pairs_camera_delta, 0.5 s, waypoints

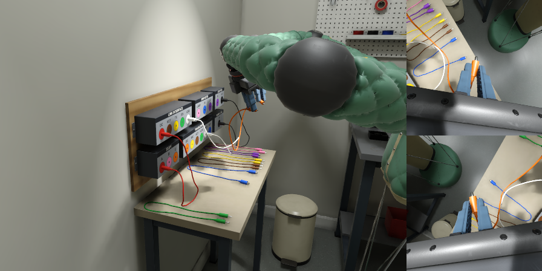R 226 -145 1164, 12 99 -4, -93 10 -35, 12. L 166 -99 1019, 34 79 51, 44 35 -83, 12. Base. Camera 1321, 1 -95 -30

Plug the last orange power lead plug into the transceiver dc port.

R: position x=-7 y=+6 z=-31 rotation rx=-4.1 ry=+41.9 rz=+13.3 grip=-12 | L: position x=-3 y=+2 z=-20 rotation rx=-2.5 ry=-40.9 rz=-16.6 grip=-12 | base forward=+0 left=+0 turn_left=+0.0
